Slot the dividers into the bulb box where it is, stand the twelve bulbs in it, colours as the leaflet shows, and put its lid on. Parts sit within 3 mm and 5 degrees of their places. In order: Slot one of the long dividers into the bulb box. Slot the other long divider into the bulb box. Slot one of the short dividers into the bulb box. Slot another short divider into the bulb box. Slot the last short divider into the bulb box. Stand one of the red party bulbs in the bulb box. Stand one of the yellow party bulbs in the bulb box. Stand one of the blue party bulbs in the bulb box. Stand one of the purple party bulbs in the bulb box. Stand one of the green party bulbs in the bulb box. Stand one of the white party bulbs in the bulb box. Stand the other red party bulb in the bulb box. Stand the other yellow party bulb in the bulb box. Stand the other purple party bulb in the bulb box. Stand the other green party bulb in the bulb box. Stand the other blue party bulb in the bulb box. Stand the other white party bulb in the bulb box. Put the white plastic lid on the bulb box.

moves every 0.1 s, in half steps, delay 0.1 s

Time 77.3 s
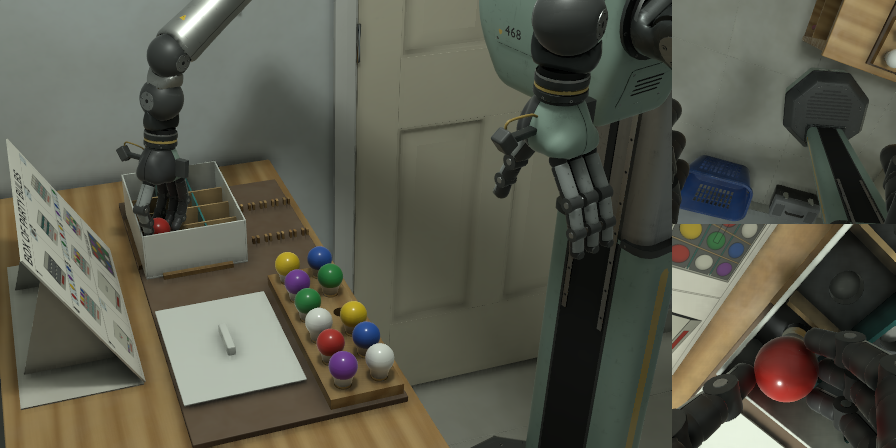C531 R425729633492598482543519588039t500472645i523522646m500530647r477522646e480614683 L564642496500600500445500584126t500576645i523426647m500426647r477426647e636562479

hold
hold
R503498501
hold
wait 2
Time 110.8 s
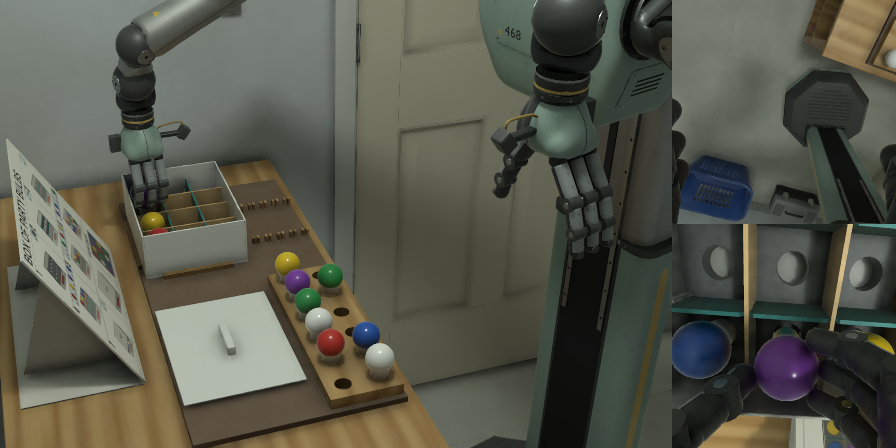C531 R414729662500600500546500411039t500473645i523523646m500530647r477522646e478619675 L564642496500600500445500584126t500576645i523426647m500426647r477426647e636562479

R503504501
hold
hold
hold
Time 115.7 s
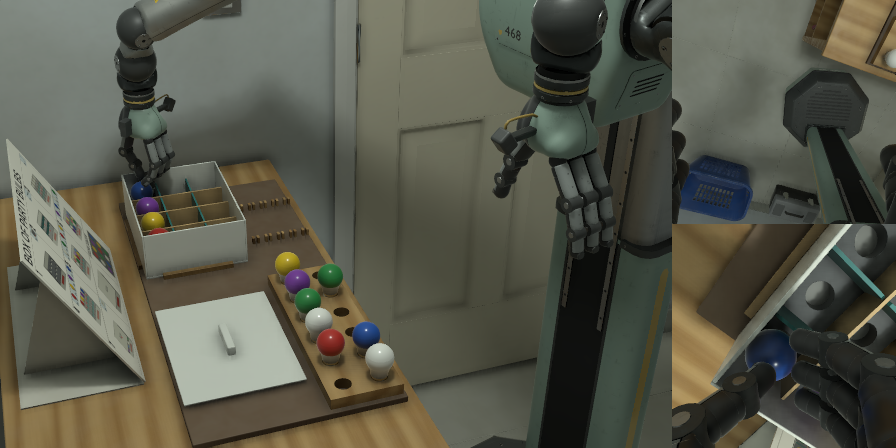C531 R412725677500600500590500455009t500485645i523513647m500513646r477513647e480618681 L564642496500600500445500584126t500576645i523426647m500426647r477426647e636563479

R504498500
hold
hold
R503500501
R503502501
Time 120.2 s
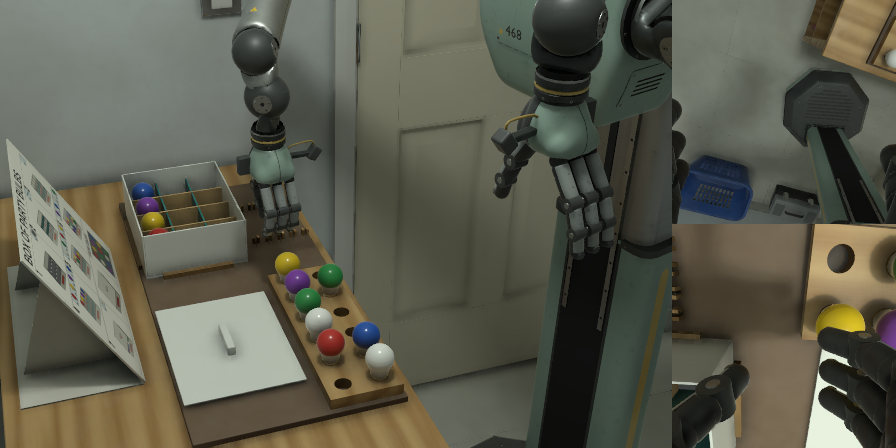C531 R479719623500600500545500411046t500467645i523531647m500531646r477531647e484615691 L564642496500600500445500584126t500576645i523426647m500426647r477426647e636562479

R587500432501524497500e472516427
R582502435499522498500e476516423
R576506441500522500500e479518423
R553514461500516500500
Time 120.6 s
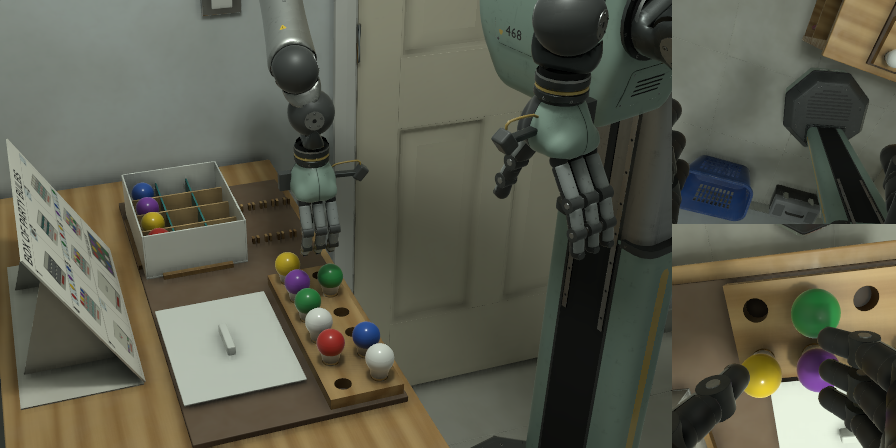C531 R499720607500600500526500404046t500467645i523531647m500531646r477531647e477620671 L564642496500600500445500584126t500576645i523426647m500426647r477426647e636562479

R534518478500508500500
R515512493
hold
hold
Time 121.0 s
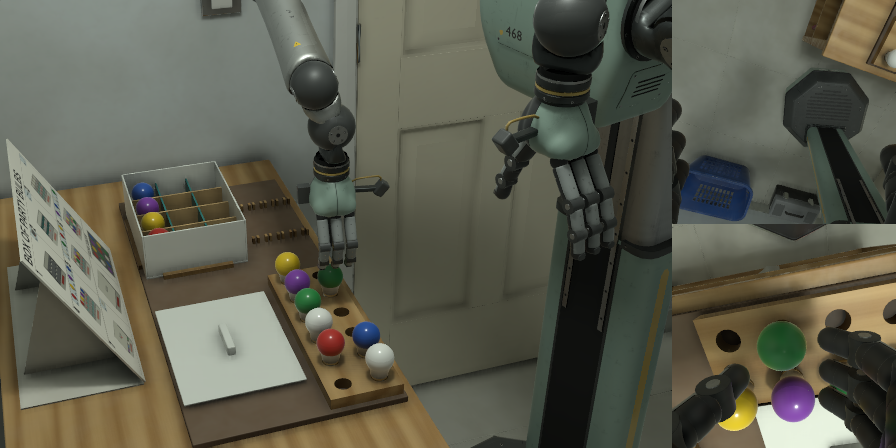C531 R503723604500600500523500403046t500467645i523531647m500531646r477531647e476623666 L565642496500600500445500584126t500576645i523426647m500426647r477426647e636562479

R501498502
R501500502
R499514503
R498528504500502500500
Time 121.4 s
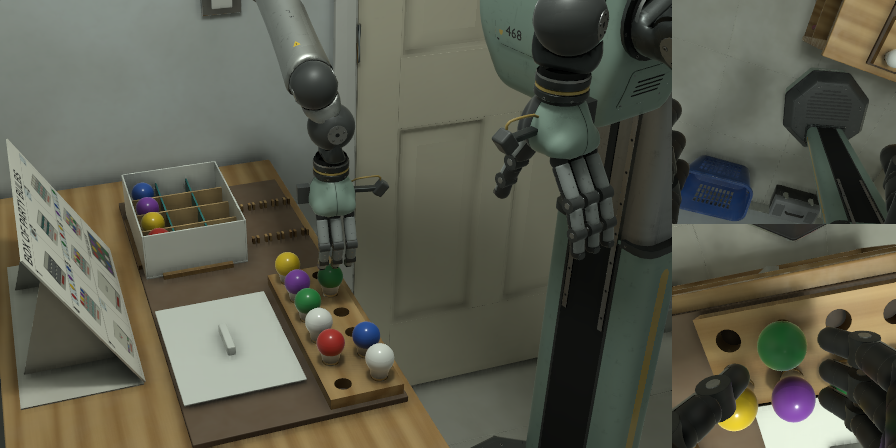C531 R503724604500600500523500403046t500467645i523531647m500531646r477531647e477624666 L565642496500600500445500584126t500576645i523426647m500426647r477426647e636562479

R499536506
R500538504
R499530503
R499520503
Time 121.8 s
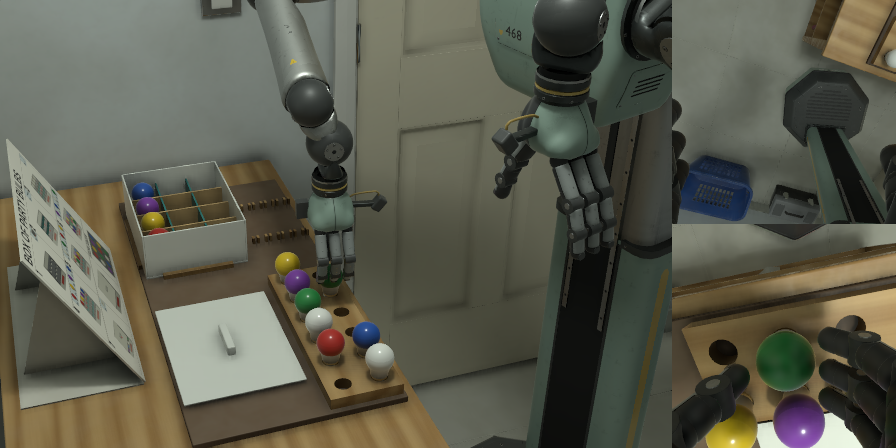C531 R502731605500600500522500402046t500467645i523531647m500531646r477531647e477627666 L565642496500600500445500584126t500576645i523426647m500426647r477426647e636562479

R501510502
hold
hold
Rt500502500i500498500m500499500r500498500
Rt500505500i500495500m500496500r500495500
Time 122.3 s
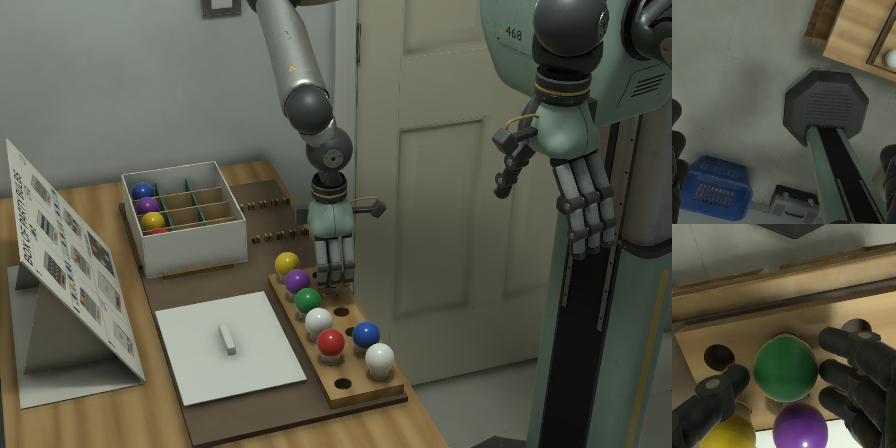C531 R502733605500600500522500402046t500467645i523531647m500531646r477531647e478629666 L565642496500600500445500584126t500576645i523426647m500426647r477426647e636562479

hold
Rt500505500i500495500m500496500r500495500
Rt500502499i500500499m500499500r500500499
Rt500505499i500499500m500497500r500499500
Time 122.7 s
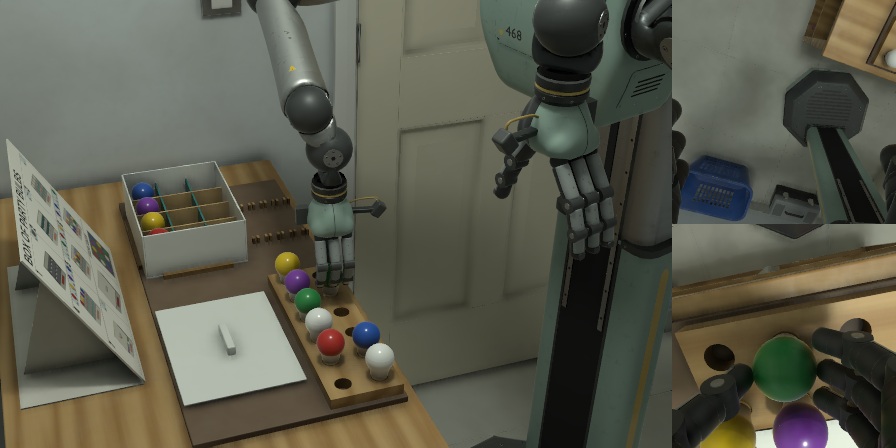C531 R502733605500600500522500402041t500471645i523526647m500530647r477526646e478629666 L565642496500600500445500584126t500576645i523426647m500426647r477426647e636562479

Rt500506498m500496499
Ri500499500r500499500
R501496502t500506499i500497500m500493499r500497500
R501486502
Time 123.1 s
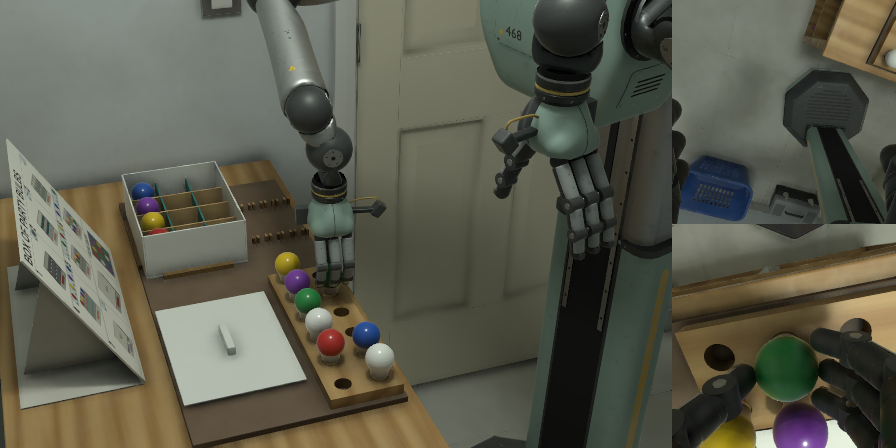C531 R502733605500600500522500402040t500473644i523525646m500531647r477525646e478629666 L565642496500600500445500584126t500576645i523426647m500426647r477426647e636562479

R503470501
R503450501m500492499
R501432502i500499500r500499500e492460505
R498414504500502500500e490438507
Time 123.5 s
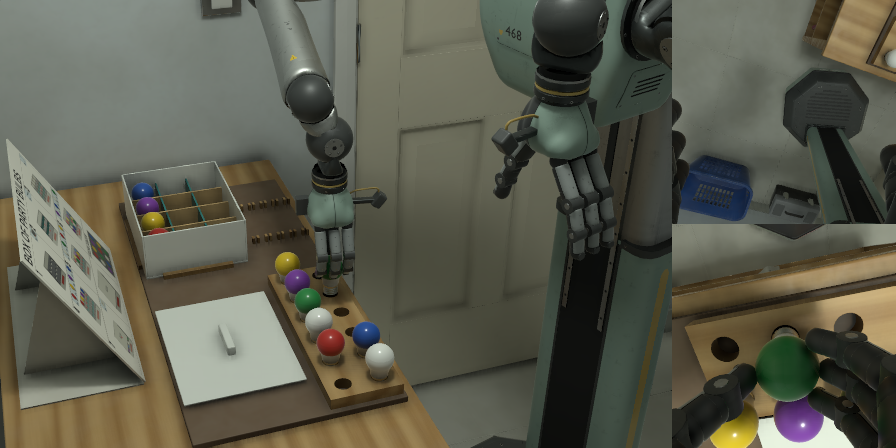C531 R502727605500600500522500402039t500473645i523523646m500531647r477523646e477626667 L564642496500600500445500584126t500576645i523426647m500426647r477426647e636562479

R488408510t500506499m500491498e491416513
R461428528499502498500e502418537
R435454547
R421480558
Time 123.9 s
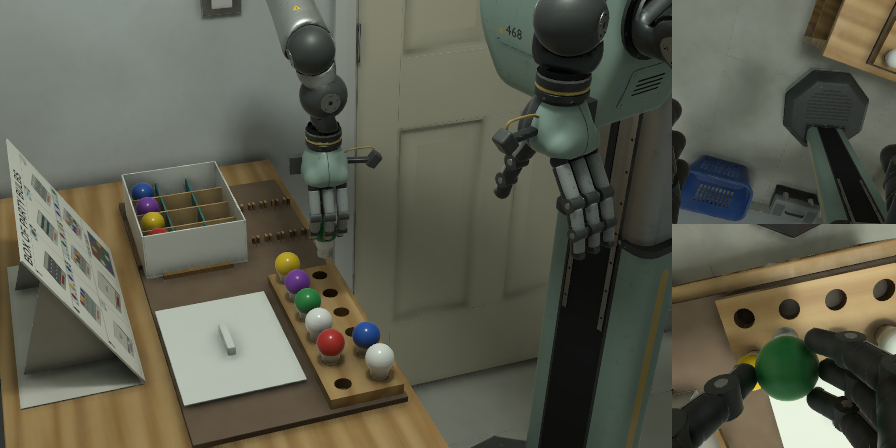C531 R498710608500600500521500402039t500473645i523522646m500530647r477522646e476609672 L565642495500600500445500584126t500576645i523426647m500426647r477426647e636563479

R414492563
R416500561501498502500
R413500561e521496548
R416500559e518492539
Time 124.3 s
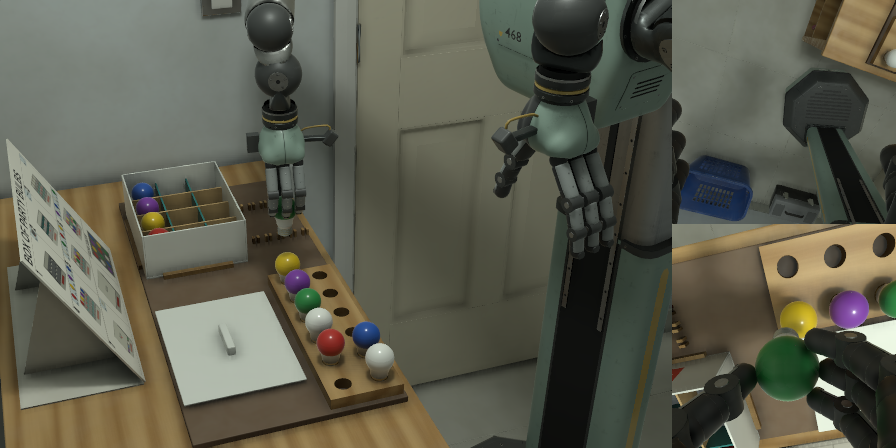C531 R480707621500600500521500402039t500473645i523522646m500530647r477522646e482607688 L564642496500600500445500584126t500576645i523426647m500426647r477426647e636563479

R416500561e516494532
R416500561
R418500560
R416498561
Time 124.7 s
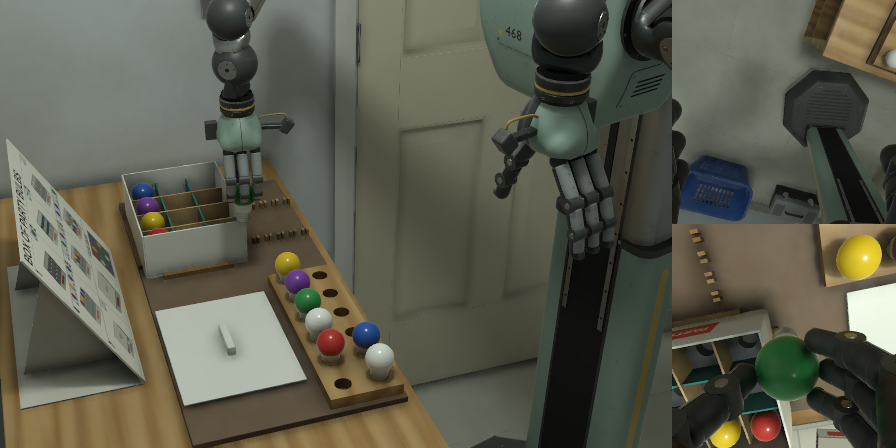C531 R458707635501600500521500402039t500473645i523522646m500530647r477522646e486607697 L565642496500600500445500584126t500576645i523426647m500426647r477426647e636563479

R418500560501498502500
R418506560
R426518555
R448544538501502502500
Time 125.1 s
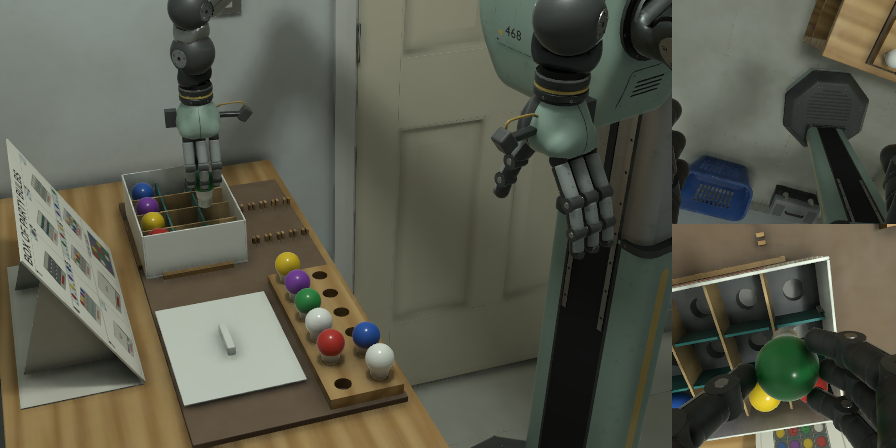C531 R440709648501600500522500402039t500473645i523522646m500530647r477522646e486608696 L564642496500600500445500584126t500576645i523426647m500426647r477426647e636563479

R469564522
R488558510
R500540504499502503500
R504518500
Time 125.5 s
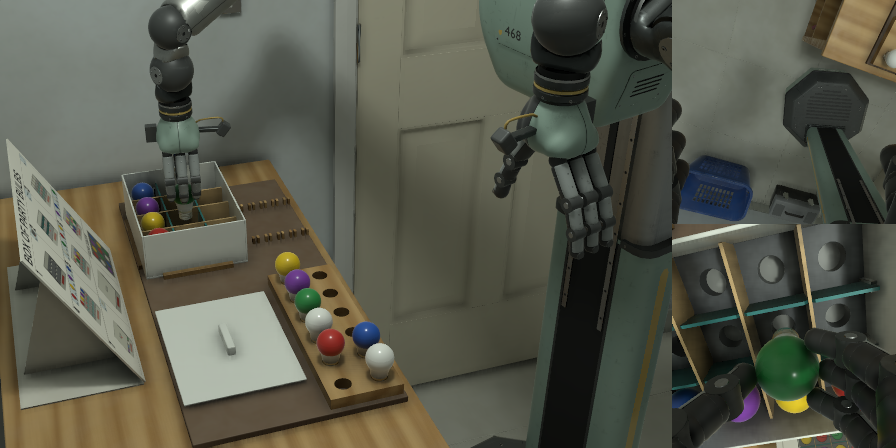C531 R433720652501600500521500402039t500473645i523522646m500530647r477522646e484612692 L564642496500600500445500584126t500576645i523426647m500426647r477426647e636563479

hold
hold
hold
R501510502
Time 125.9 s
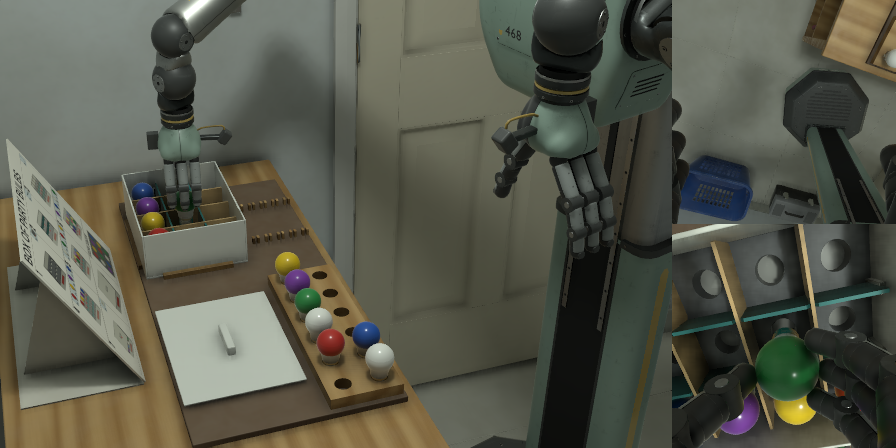C531 R434723652500600500520500402039t500473645i523522646m500530647r477522646e484613692 L565642496500600500445500584126t500576645i523426647m500426647r477426647e636563479

R500524504502500499500
R500528504
R501522502
R503516501
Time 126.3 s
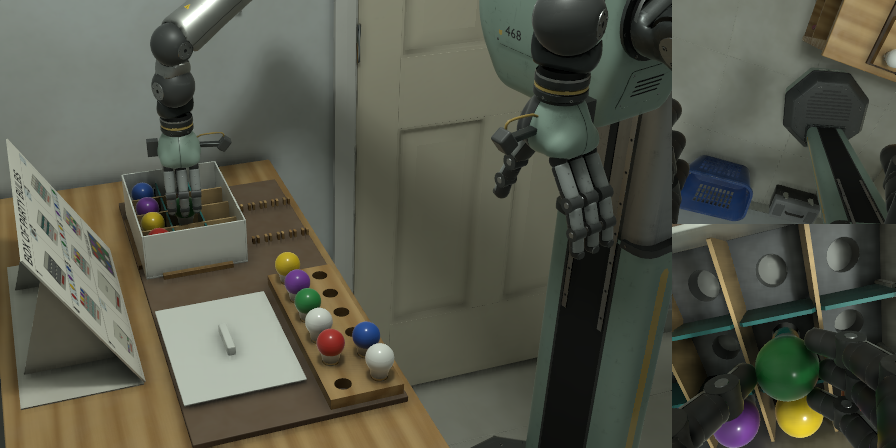C531 R433728653501600500520500402039t500473645i523522646m500530647r477522646e483615690 L564642496500600500445500584126t500576645i523426647m500426647r477426647e636563479

R503512501
R503506501
hold
hold
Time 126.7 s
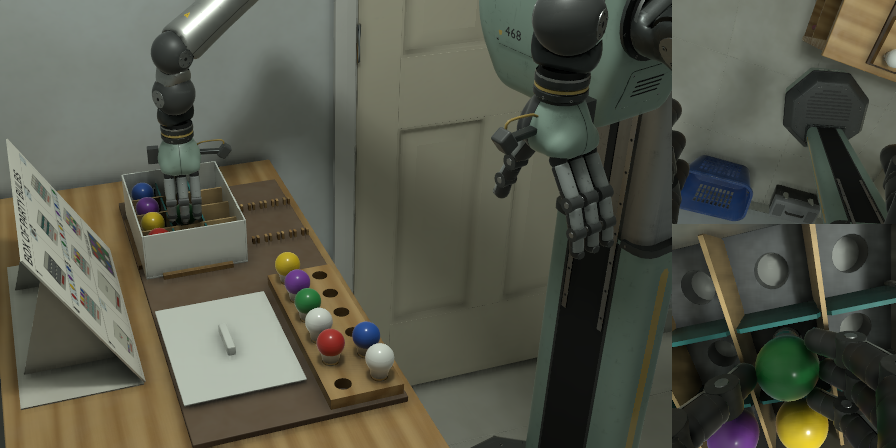C531 R433730653501600500520500402039t500473645i523522646m500530647r477522646e483616689 L564642496500600500445500584126t500576645i523426647m500426647r477426647e636563479

Rt500504499m500493498
Rt500501500m500498500
Rt500499500m500501500
Ri500501500r500501500
Rt500499500i500502500m500501500r500502500
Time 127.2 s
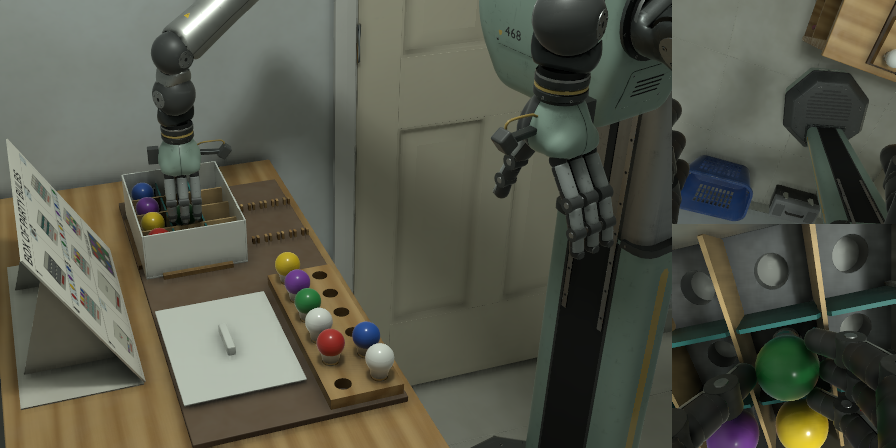C531 R433731653501600500520500402041t500472645i523522646m500531647r477522646e483616689 L564642496500600500445500584126t500576645i523426647m500426647r477426647e636563479

Rt500499500m500501500
Rt500498500i500503500m500502500r500503500
hold
hold
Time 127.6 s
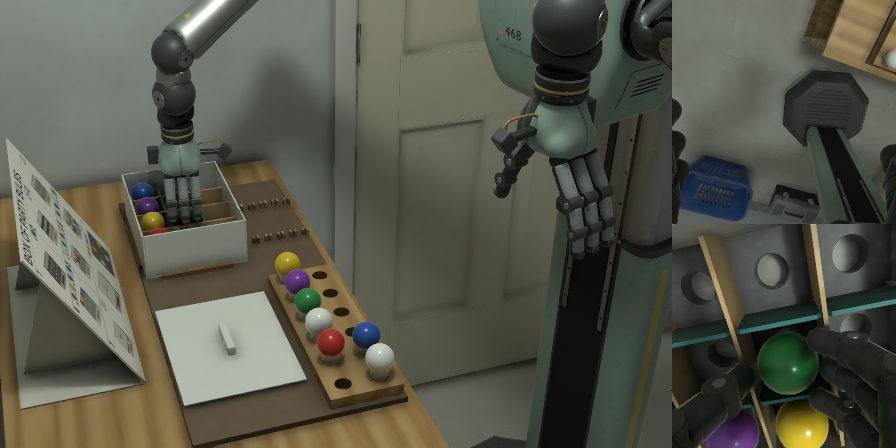C531 R433730653501600500520500402044t500471645i523525646m500532647r477525646e483616689 L564642496500600500445500584126t500576645i523426647m500426647r477426647e636563479

hold
R503494501
R503476501
R507458496t500498500i500503500m500501500r500503500
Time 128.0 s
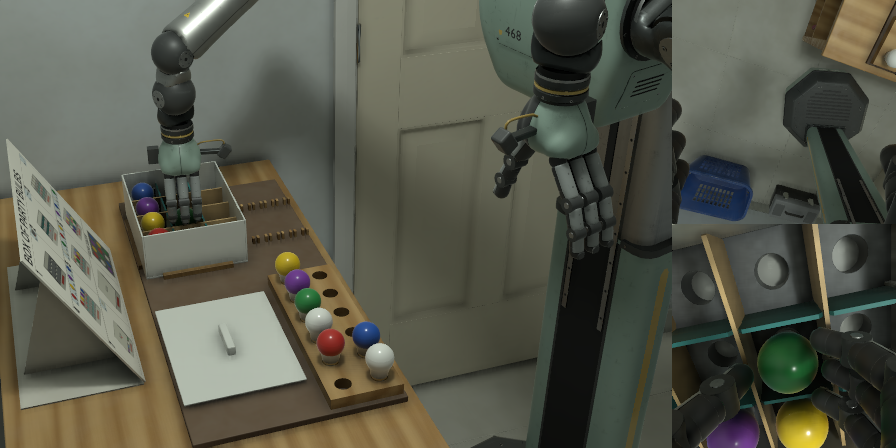C531 R433730653501600500520500402045t500470645i523526646m500533647r477526646e483616689 L564642496500600500445500584126t500576645i523426647m500426647r477426647e636563479

R521448477500504500500t500497500i500505500r500505500e504474509
R538450456500508500500e500476504
R555466434500510500500m500499499e497486495
R566488422500512500500m500498499
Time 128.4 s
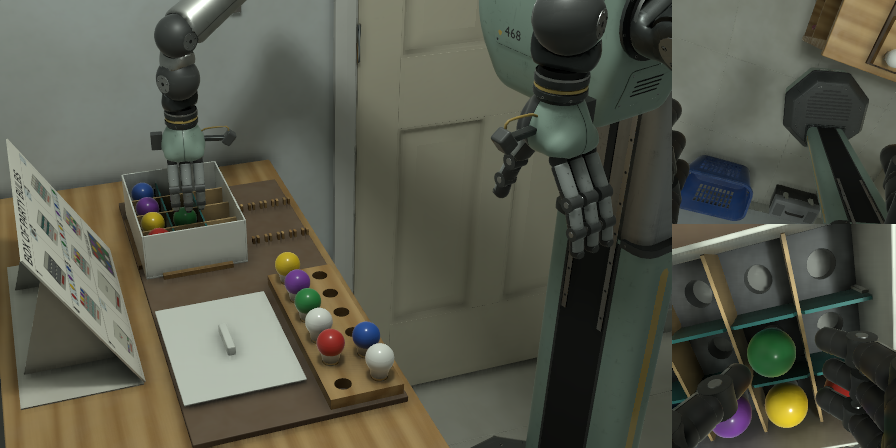C531 R439719646500600500516500401048t500468645i523530646m500534647r477530646e484611692 L564642496500600500445500584126t500576645i523426647m500426647r477426647e636562479

R571498418499514498500m500497499
R572500416499514498500m500498500
R571500418500514500500
R571498418500514500500e479506449
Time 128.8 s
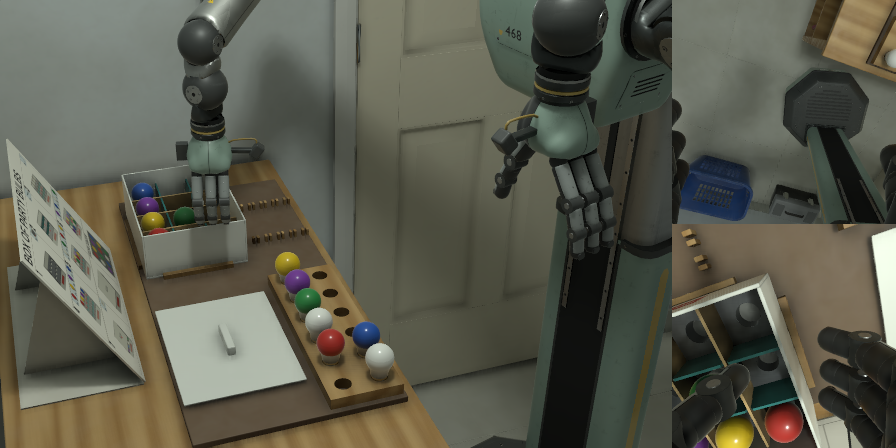C531 R452719631500600500508500400046t500467645i523531646m500531646r477531646e482612689 L564642496500600500445500584126t500576645i523426647m500426647r477426647e636562479

R571498418499514498500e480506446
R569500419499512498500e480510439
R569500419500512500500e481512434
R569498419500514500500e483512430
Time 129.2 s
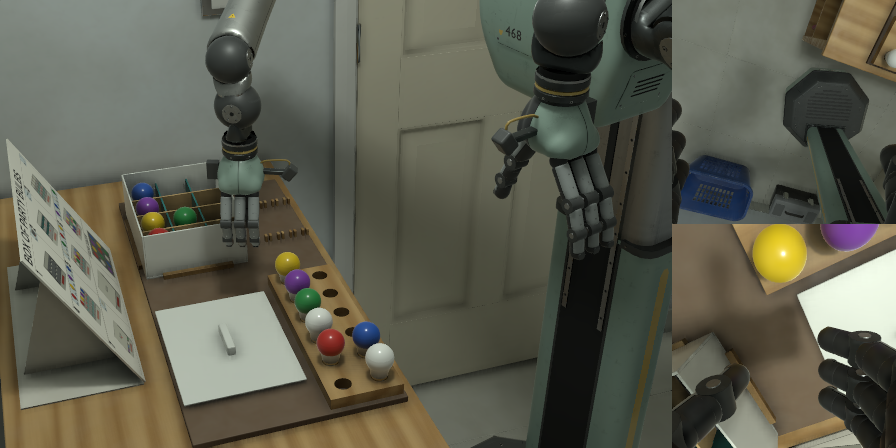C531 R469719611500600500496500400046t500467645i523531646m500531646r477531646e477614674 L565642496500600500445500584126t500576645i523426647m500426647r477426647e636562479

R571498421499514498500e486514423
R571500421499514498500e490516421
R569500419500514500500e493516412
R569498422500514500500e497514411
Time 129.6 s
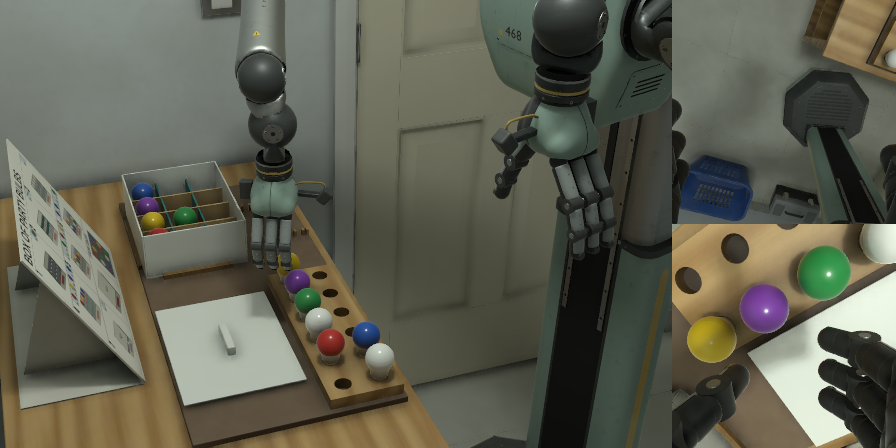C531 R482719595500600500487500401046t500467645i523531646m500531646r477531646e475617661 L565642496500600500445500584126t500576645i523426647m500426647r477426647e636563479

R569498419500514500500e502514408
R569498419500512500500e509514406
R569498419500512500500e513494399
R571500421500514500500e519492400
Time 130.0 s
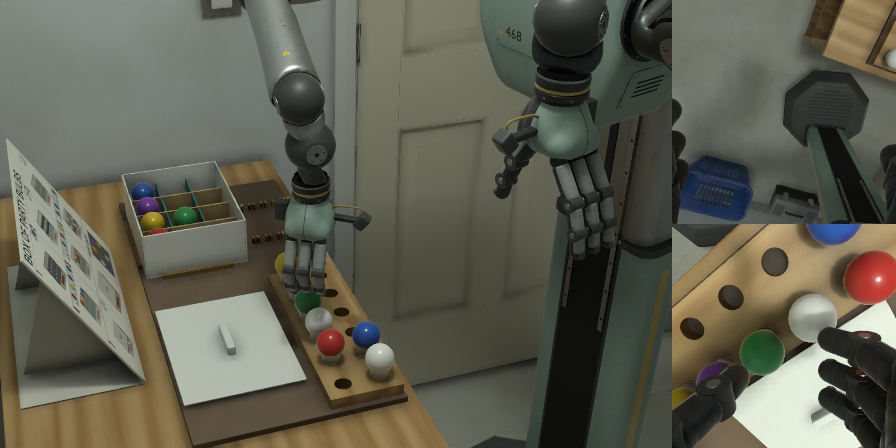C531 R497719577500600500477500403046t500467645i523531646m500531646r477531646e475620641 L565642496500600500445500584126t500576645i523426647m500426647r477426647e636562479

R569500422500514500500e526504404
R569500422500514500500
R562502427498512501500
R558508434497510499500
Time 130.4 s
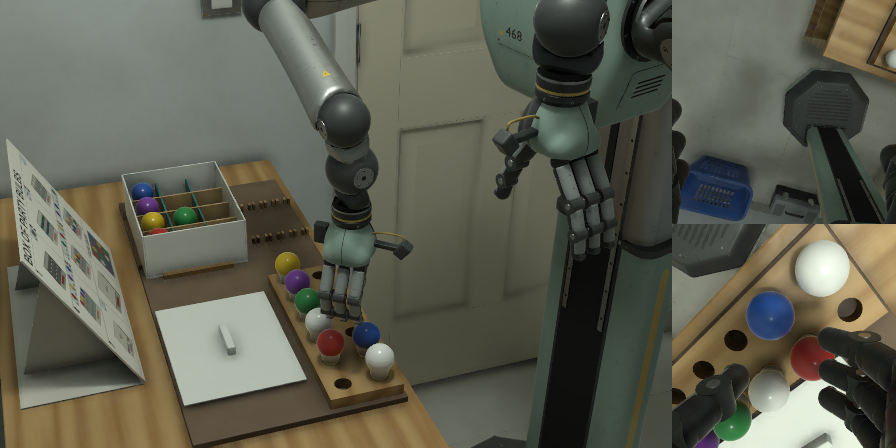C531 R512720560500600501466501406046t500467645i523531646m500531646r477531646e481620619 L565642495500600500445500584126t500576645i523426647m500426647r477426647e636563479

R543514456499508498500
R524516475500506500500
R511510491498502501500
hold
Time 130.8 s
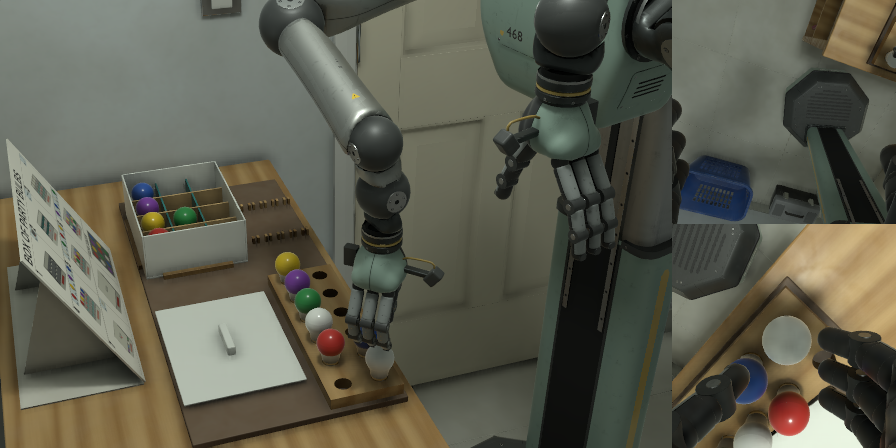C531 R522723548500600501460501408046t500467645i523531646m500531646r477531646e488625607 L565642495500600500445500584126t500576645i523426647m500426647r477426647e636562479

hold
hold
hold
hold
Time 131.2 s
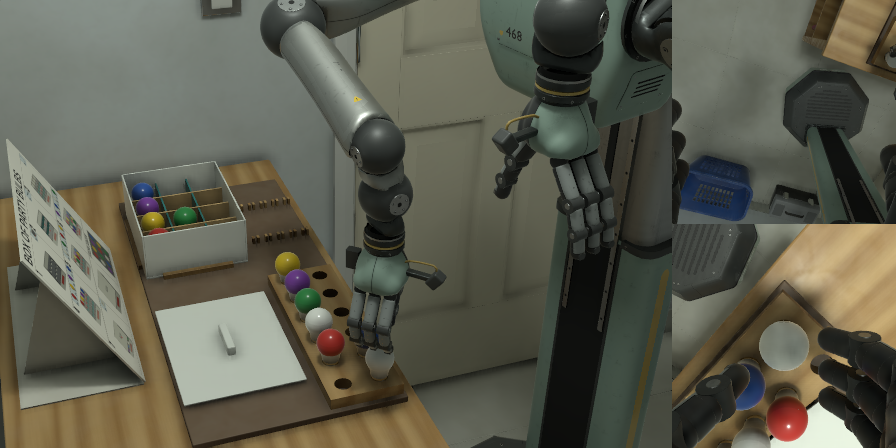C531 R522723548500600500461500408046t500467645i523531646m500531646r477531646e488625607 L565642496500600500445500584126t500576645i523426647m500426647r477426647e636563479

R499500503
R499500506
hold
hold
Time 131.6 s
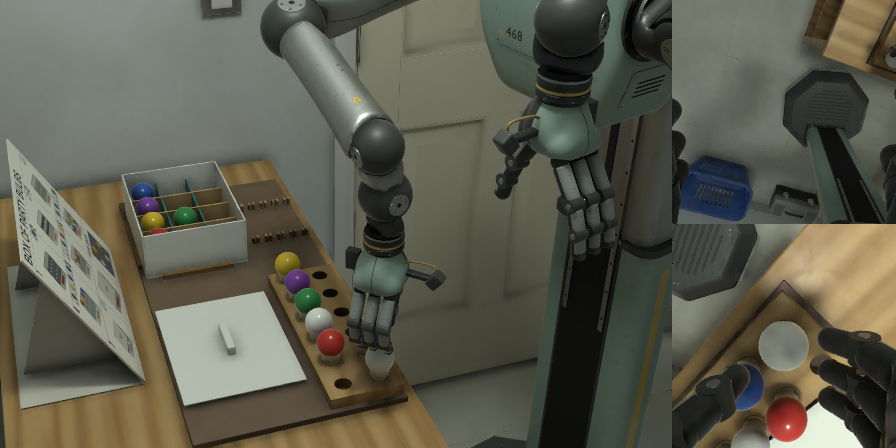C531 R522723548500600500461500408046t500467645i523531646m500531646r477531646e488625608 L565642495500600500445500584126t500576645i523426647m500426647r477426647e636563479

hold
hold
R499514503
R499528503
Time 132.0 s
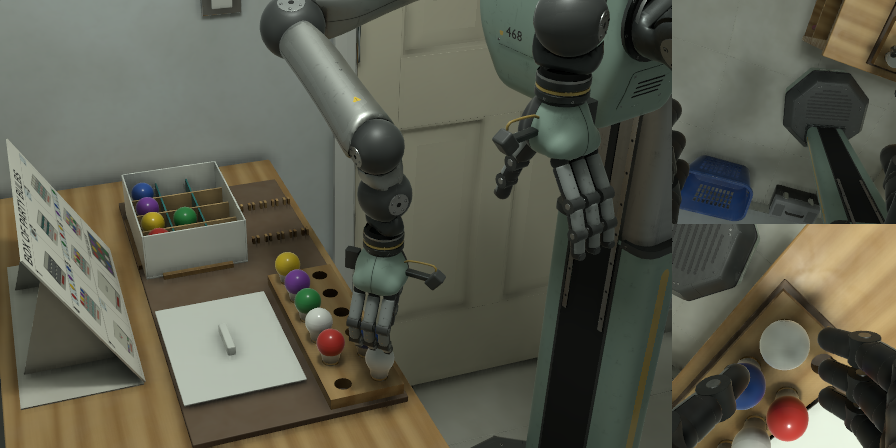C531 R522724548500600500461500408046t500467645i523531646m500531646r477531646e488626608 L565642495500600500445500584126t500576645i523426647m500426647r477426647e636563479

R499536506e507516496
R499536506
R499530503
R501522502
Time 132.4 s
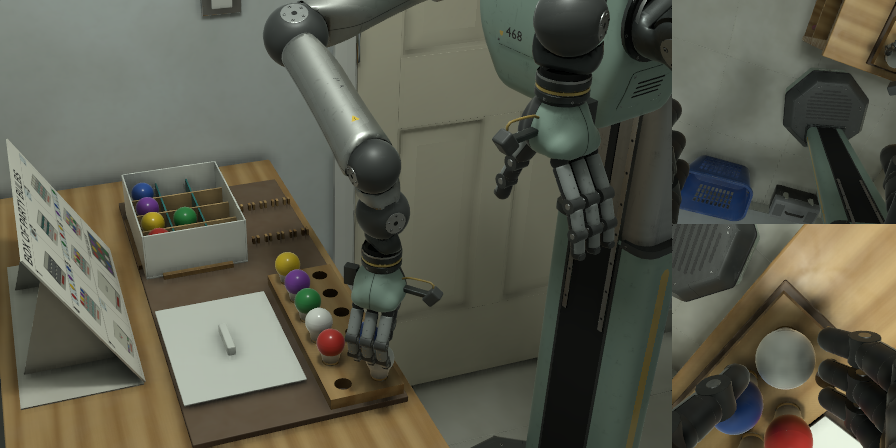C531 R522732549500600500461500408046t500467645i523531646m500531646r477531646e490629607 L565642495500600500445500584126t500576645i523426647m500426647r477426647e636563479

hold
hold
R502498503t500502500i500499500m500499500r500499500
Rt500506500i500495500m500495500r500496500
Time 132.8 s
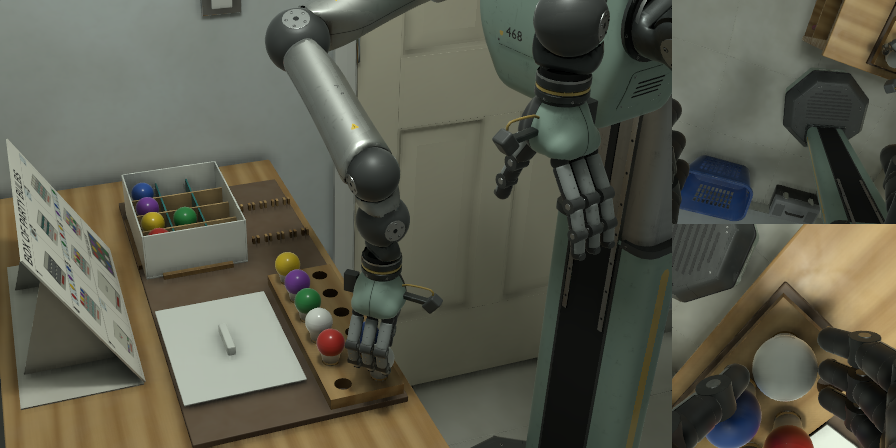C531 R522733549500600500461500408046t500467645i523531646m500531646r477531646e490630607 L565642495500600500445500584126t500576645i523426647m500426647r477426647e636563479

R499500503
Rt500506499i500495500m500495500r500495500
Rt500502499i500501500m500499500r500501500
Rt500504499i500499500m500497499r500499500
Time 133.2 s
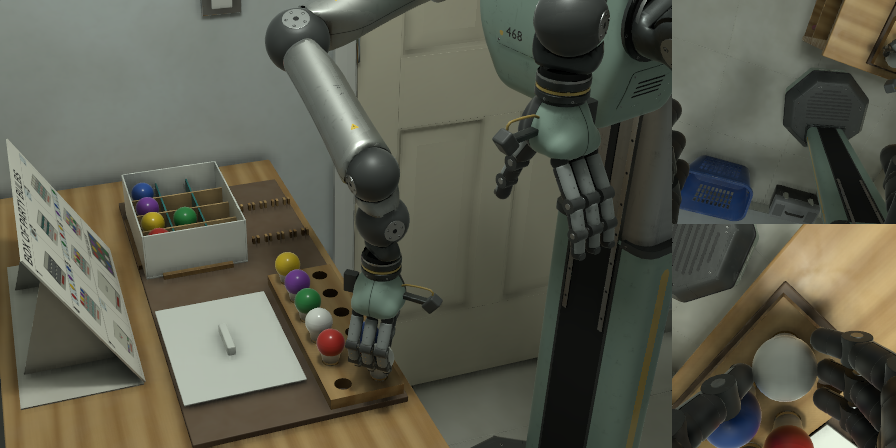C531 R521734549500600500461500408040t500471645i523526646m500529647r477526646e490630607 L565642495500600500445500584126t500576645i523426647m500426647r477426647e636563479

Rt500507499i500499500m500495499r500499500
hold
Ri500498500m500494499r500498500
Ri500498500m500492499r500498500
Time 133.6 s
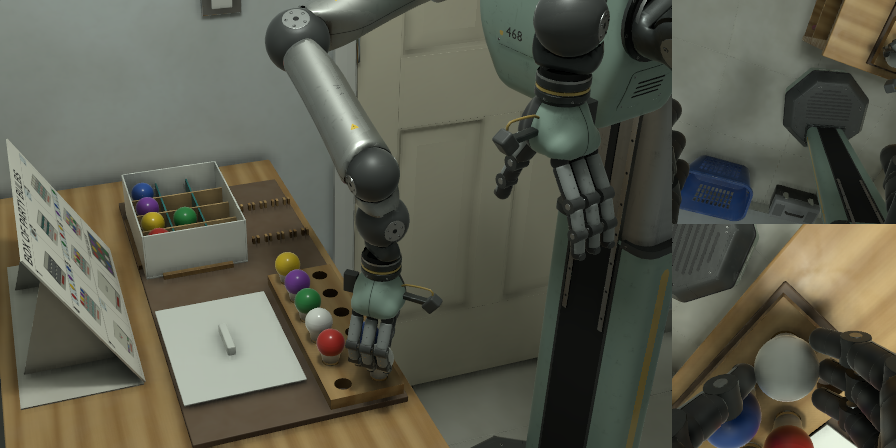C531 R522734549500600500461500408040t500473645i523525646m500530647r477525646e490630607 L565642495500600500445500584126t500576645i523426647m500426647r477426647e636563479

R501496502
R501484502
R501470502500502500500t500506498i500498499m500491498r500499499
R501448502500506500500
R500428504500510500500e488458503
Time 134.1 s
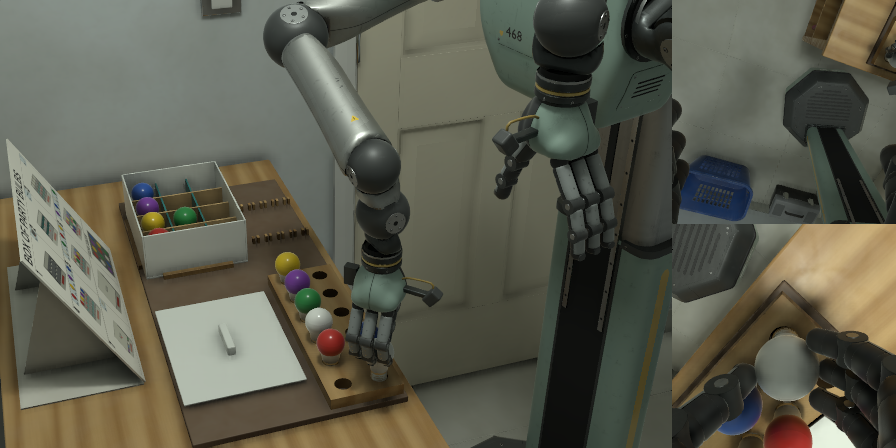C531 R522727548500600500459500409039t500473645i523523646m500530647r477523646e489627608 L565642495500600500445500584126t500576645i523426647m500426647r477426647e636563479

R494410509500516500500e483430504
R486408519500520500500e480410510
R465428542500522500500e472420537
R444458565502522499500e463454569 Le497500499
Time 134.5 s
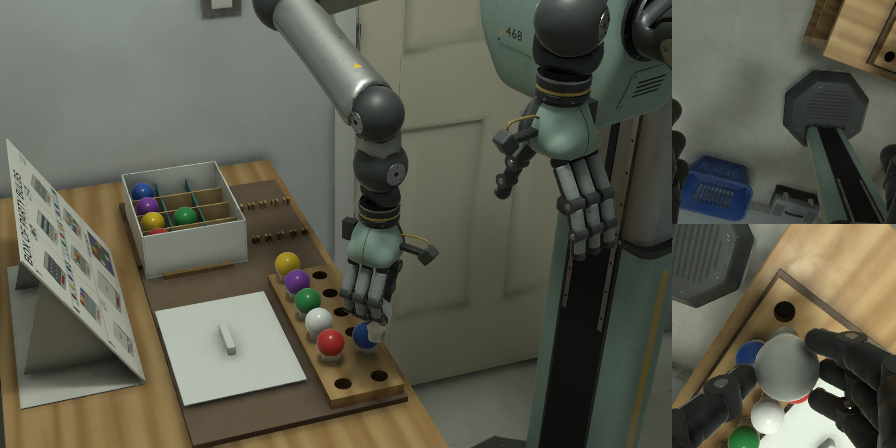C531 R517709553499600500446499416039t500473645i523522646m500530647r477523645e484610612 L565642495500600500445500584126t500576645i523426647m500426647r477426647e636562479

R433480577501520497500e463478586
R429494582501518497500
R427500583500518500500
R427500583501518502500
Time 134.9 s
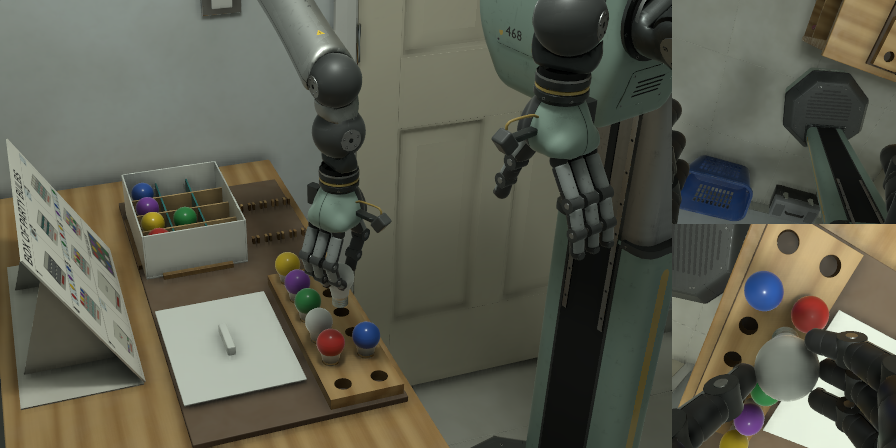C531 R502707570500600500434500425039t500473645i523522646m500530647r477523645e476607633 L564642496500600500445500584126t500576645i523426647m500426647r477426647e636562479

R429498579501518502500
R429498579500518500500e494492590
R429500582500518500500e497490588
R427500583500518500500
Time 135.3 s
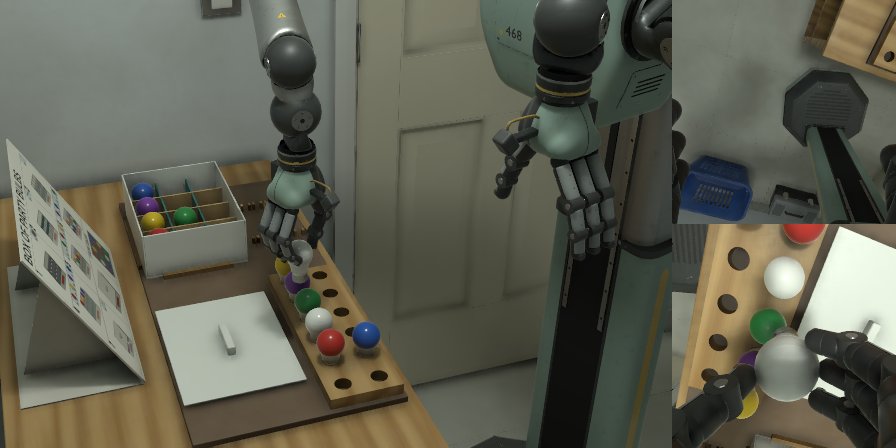C531 R488707584500600500426500433039t500473645i523522646m500530647r477523645e474607648 L565642495500600500445500584126t500576645i523426647m500426647r477426647e636563479

R426498581500518500500
R431500581501518502500
R431500581501518502500
R429498579500518500500e513494565
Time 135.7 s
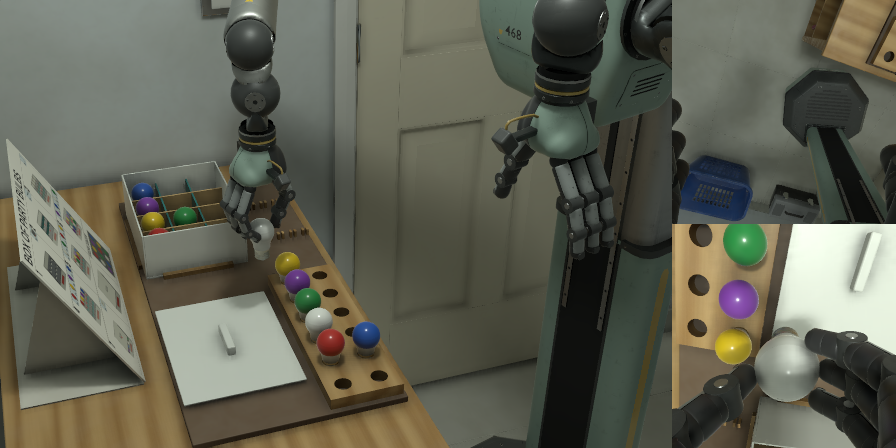C531 R472707602500600500417500444039t500473645i523522646m500530647r477523645e475606667 L564642496500600500445500584126t500576645i523426647m500426647r477426647e636562479

R428498580500518500500e515494557
R428498580501518502500e515500550
R431498581501518502500e515502542
R429500582501518502500e514500536
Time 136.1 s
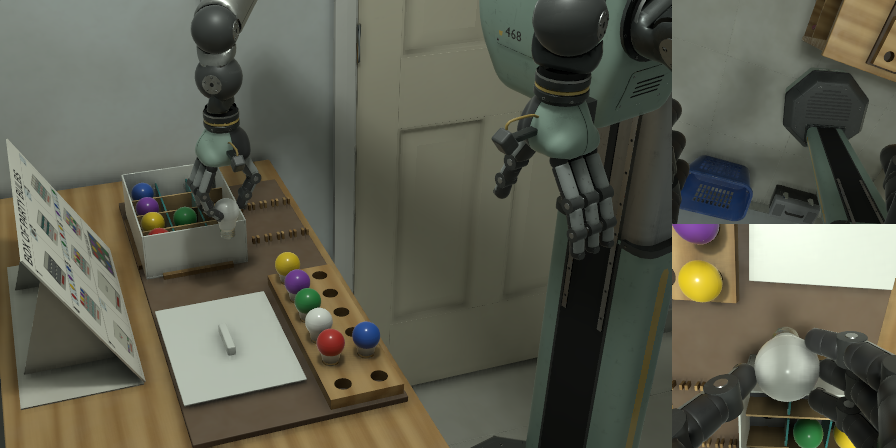C531 R456707619500600500410500456039t500473645i523522646m500530647r477523645e479606681 L565642496500600500445500584126t500576645i523426647m500426647r477426647e636563479

R431506578501518502500e508502528
R435516576501520502500
R454542554500524500500
R474566533500526500500
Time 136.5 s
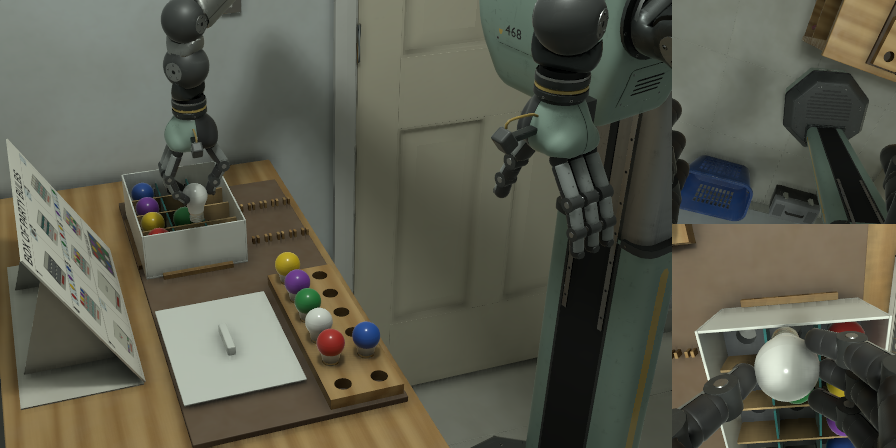C531 R441711635500600500405500470039t500473645i523522646m500530647r477523645e482606688 L564642496500600500445500584126t500576645i523426647m500426647r477426647e636562479

R490560514501520502500
R498540504501512502500
R503518501499506503500
R504504500
